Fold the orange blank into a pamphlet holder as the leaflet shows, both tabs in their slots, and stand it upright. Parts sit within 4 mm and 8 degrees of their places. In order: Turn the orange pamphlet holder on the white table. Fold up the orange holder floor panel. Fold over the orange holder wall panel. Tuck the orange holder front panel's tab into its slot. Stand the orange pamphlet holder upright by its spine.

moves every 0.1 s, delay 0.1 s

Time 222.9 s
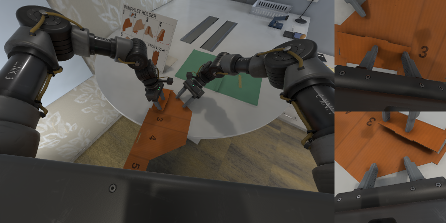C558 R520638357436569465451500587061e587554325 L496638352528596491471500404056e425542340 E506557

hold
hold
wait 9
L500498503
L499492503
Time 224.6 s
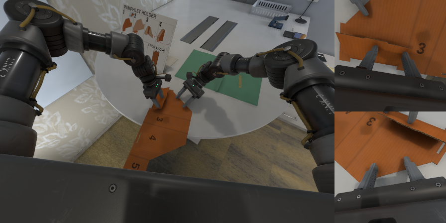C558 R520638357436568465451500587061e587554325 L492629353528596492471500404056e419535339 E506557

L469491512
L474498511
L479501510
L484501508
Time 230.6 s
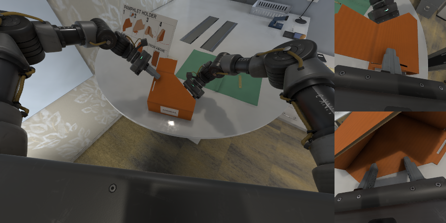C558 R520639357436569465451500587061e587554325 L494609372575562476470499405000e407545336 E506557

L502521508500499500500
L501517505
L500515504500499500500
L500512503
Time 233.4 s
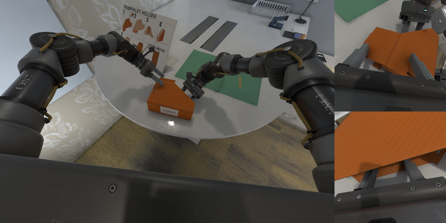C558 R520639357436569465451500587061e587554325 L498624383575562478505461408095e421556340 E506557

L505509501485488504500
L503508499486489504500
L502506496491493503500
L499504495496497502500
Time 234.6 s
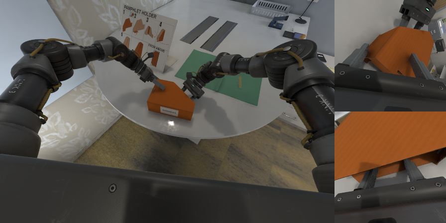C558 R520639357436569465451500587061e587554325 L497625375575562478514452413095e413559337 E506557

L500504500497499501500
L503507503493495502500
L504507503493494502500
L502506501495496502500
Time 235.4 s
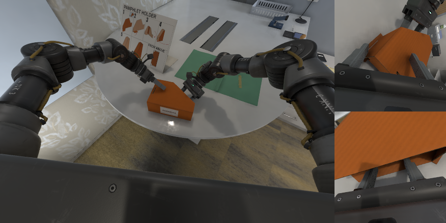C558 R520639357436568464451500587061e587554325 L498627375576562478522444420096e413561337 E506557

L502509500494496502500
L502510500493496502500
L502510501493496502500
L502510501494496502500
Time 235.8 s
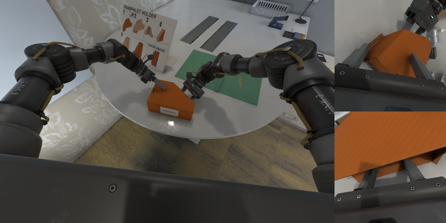C558 R520639357436569465451500587061e587554325 L498627376576561478527440425096e414562337 E506557

L502510502494496502500
L502510502495497503500
L502510504497498502500
L502510505
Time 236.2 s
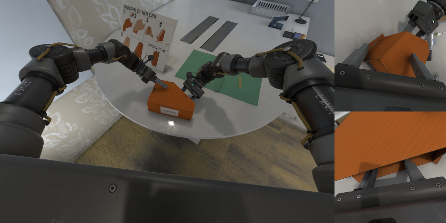C558 R520639357436569465451500587061e587554325 L499628376576561477529436429096e417562338 E506557

L502509506500499501500
hold
hold
R501510502 L502504506
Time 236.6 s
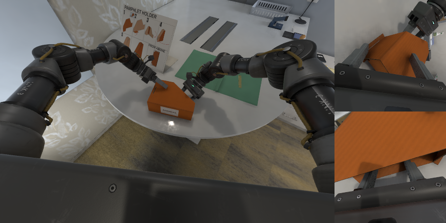C558 R520639357437569465451500587061e587554326 L499628377577560476529435429096e418563339 E506557

R501504501 L501498507
R502499502 L496492509
R503493502 L489485509
R508484504 L479477508
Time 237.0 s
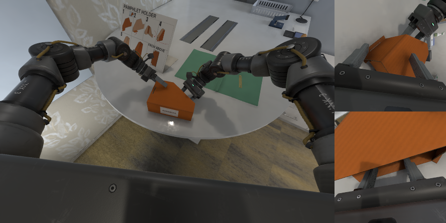C558 R521637355437569465451500587061e588552323 L497625377576561477530436429095e415559336 E506557

R515476507 L470472505
R524470511 L464473496
R530468513500501500493 L461478486
R528474502499506502500 L462482480
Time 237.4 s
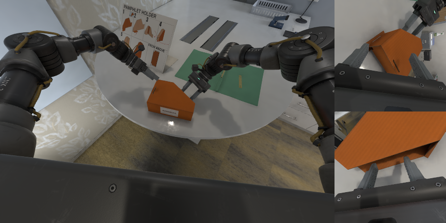C558 R530626360437570466452500588058e593544323 L484615377576561478531437429095e404552334 E506557

R523484486498512504489 L465484479
R519491474498517505500 L473487482
R518492471499518505493 L483491487
R517494470499518505500 L492495493
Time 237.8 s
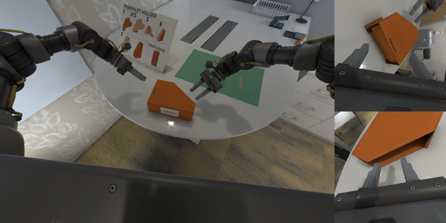C558 R538621352428566478471499596040e616543313 L472609370576561478531437429095e391549328 E506557

R515495472498518505500e552505465
R510498472498518505500
R506499471499517505497
R503500469500517505500
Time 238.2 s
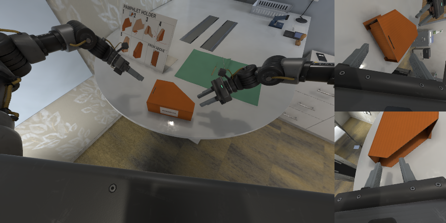C558 R542620340420560497496500600037e635546298 L471609370576561478531436429095e390549327 E506557

R502499469501518505500
R502500469500517505500
R502500472500516505500
R502500479500512504500
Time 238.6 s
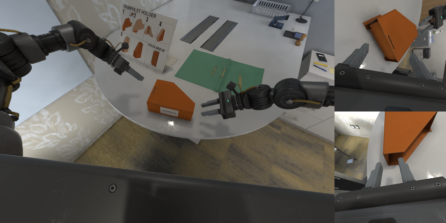C558 R543619329418555517520500598037e646552285 L471609370576561478531436429095e390549327 E506557

R501501486500508503500
R500501493500504501500
hold
hold
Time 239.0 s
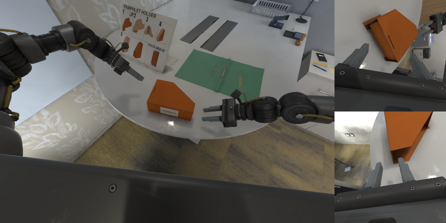C558 R543620325419553523527500596037e649554280 L471609370576561478531436429095e390549327 E506557

hold
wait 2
L500499499
L499499497
L499499497
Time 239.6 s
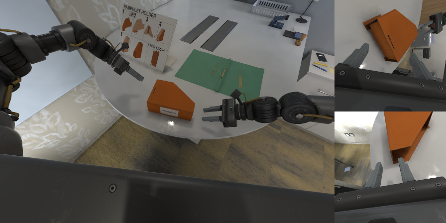C558 R543620325418553523527500596037e649554280 L471609369576561478531436429095e390549327 E506557

L499499498
hold
hold
hold
R493505502500500500496
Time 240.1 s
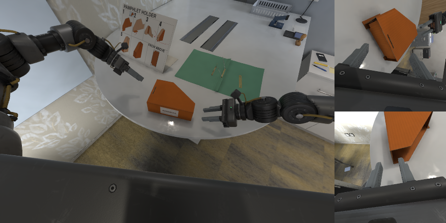C558 R543620325418553523527500596037e649554280 L471608369576561478531436429095e389549327 E506557

R485510504500500500493e488506517
R480513505
R479513507
R478514507
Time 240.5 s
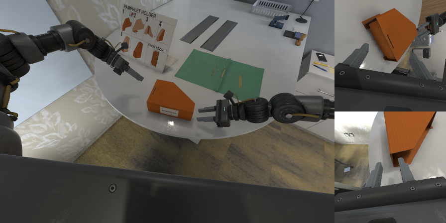C558 R536624327418553523527500596033e644557287 L471608369576561478531436429095e389549326 E506557

R479514506500501500489
R481513505
R483512505501500500493
R484510504
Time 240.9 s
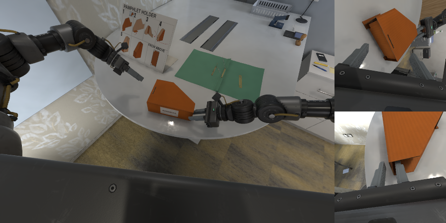C558 R528630329418553523527500596015e637563294 L471608369576561478531436429095e389549327 E506557

R487508504500500500500
R492505502
hold
hold
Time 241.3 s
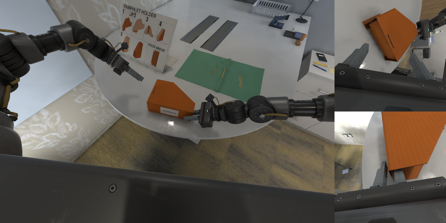C558 R525632330418553523527500596015e635565296 L471608369576561478531436429095e389549326 E506557

R501499500500500500484
hold
R500500500
hold
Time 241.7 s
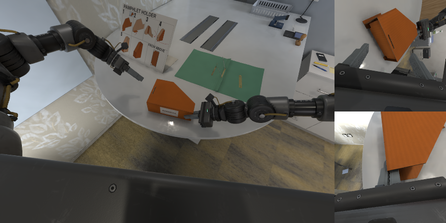C558 R525632330418553523527500596001e635565296 L471608369576561478531436429095e389549327 E506557

R500499500e499496502
R503493499499499496500
R506485499498497492500
R508477499497494487500
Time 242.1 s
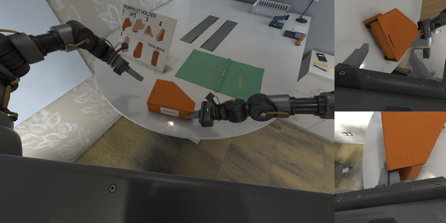C558 R526629330421558521526500597001e634560298 L471608369576561478531436429095e389549327 E506557

R509471499497493484500
R511468500497492482500
R513469500497492481500e481440512
R514471500497493481500e478441510
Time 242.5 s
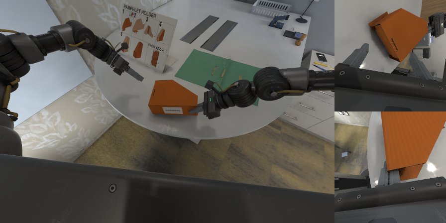C558 R531617330435575511516500599001e629538303 L471608369576561478531436429095e389549327 E506557

R515471500497493481500
R514472500498492481500
R514473501499492481500
R514474502499492480500
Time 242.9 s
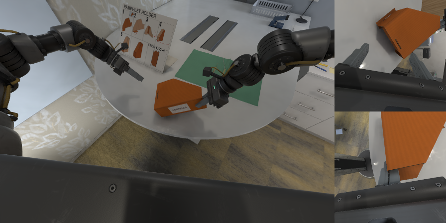C558 R536606330456590503505499600001e619518305 L471609369576561478531436429095e389549327 E506557

R515476502499492480500
R514478501500492481500
R515479502501492481500e465462497
R515480502501492481500
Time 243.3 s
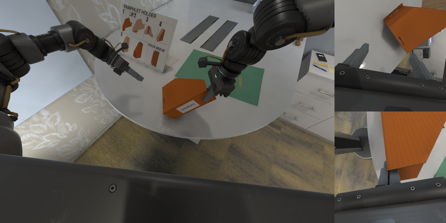C558 R542597331481598499495500600001e607502305 L471609369576561478531436429095e389549326 E506557

R515481502501493480500
R514484502502493481500
R515486503503492481500
R515489503503492481500
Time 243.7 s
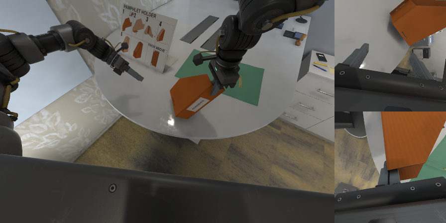C558 R549590332508600501484500599001e592491304 L471608369576561478531436429095e389549327 E506557

R515491503504492481500
R515493504504493482500
R514495504505493482500e462489497
R514497504505493482500
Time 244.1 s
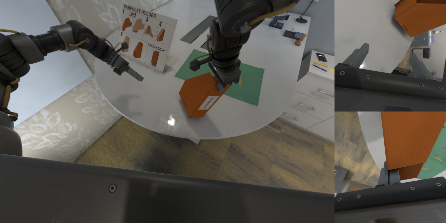C558 R554587334532594509474500597001e577486303 L471608369576561478531436429095e389549327 E506557

R513500504505493483500
R510501503504494487500
R507501502503496491500
R505500501502498495500
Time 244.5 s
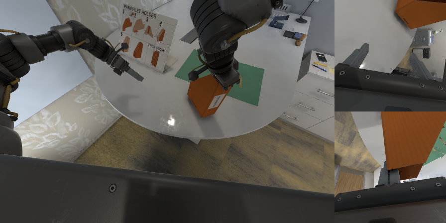C558 R559587335548586517466500594001e566486303 L471609369576561478531436429095e390549327 E506557

hold
hold
hold
hold
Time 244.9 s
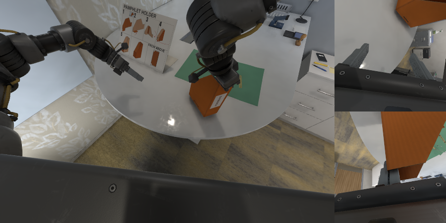C558 R559587335550585518465500594001e564486303 L471608369576561478531436429095e389549327 E506557

R500505500
R501509500500500499500
R502509500
R501506501
R500504500
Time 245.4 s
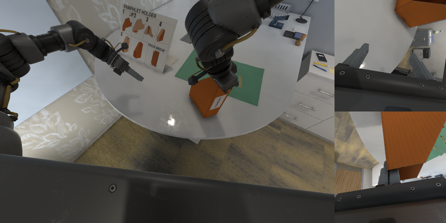C558 R560590335551584518465501594001e564488305 L471609369576561478531436429095e389549326 E506557

R500504499
hold
hold
hold
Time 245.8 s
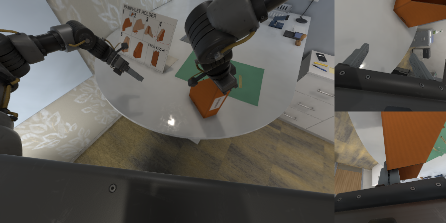C558 R560591335550584518465500594001e564489306 L471608369576561478531436429095e389549327 E506557

R500501500500500500529
hold
hold
hold
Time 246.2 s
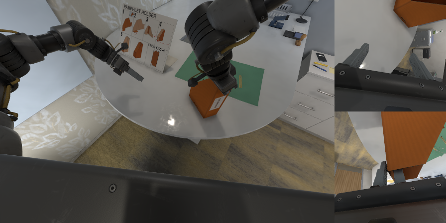C558 R559592335550584519465500594029e563489306 L471609369576561478531436429095e389549327 E506557

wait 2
R500498500
R497488499
R493475497
R488460495e495474476
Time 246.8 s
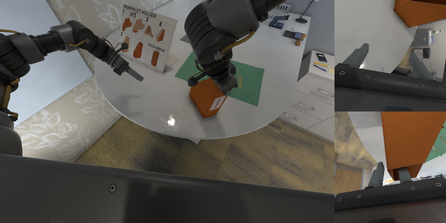C558 R559589335550584518465500594030e563486303 L471609369576561478531436429095e389549326 E506557

R485451494e492470470
R483447493e491470467
R484450493e491474468
R487460495e488478470
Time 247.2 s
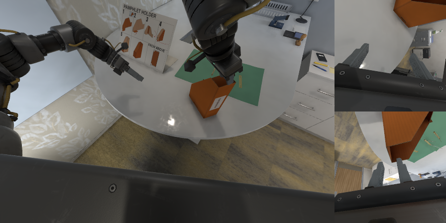C558 R553569333550584519465500594030e560474290 L471608369576561478531436429095e389549327 E506557

R492472497e486483475
R496486499e490490484
R499495500
hold
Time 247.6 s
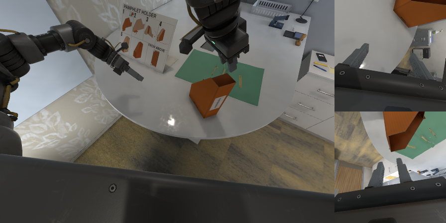C558 R549559332551584519465500594030e556469283 L471608369576561478531436429095e390549327 E506557

hold
hold
hold
hold
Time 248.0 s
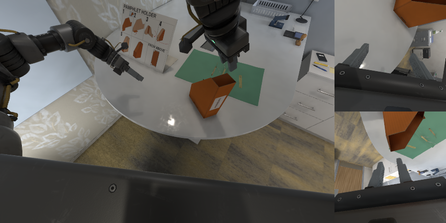C558 R549559332551584518465500594030e556469283 L471608369576561478531436429095e389549326 E506557

hold
hold
hold
hold
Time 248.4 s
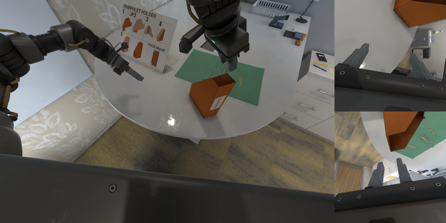C558 R549559332551584518465500594030e556469283 L471608369576561478531436429095e389549327 E506557

hold
hold
hold
hold
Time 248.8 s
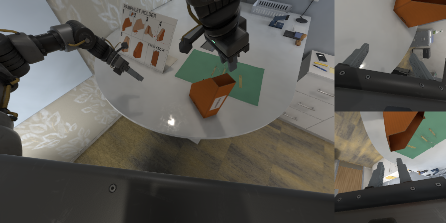C558 R549559332551584518465500594030e556469283 L471608369576561478531436429095e389549327 E506557

done
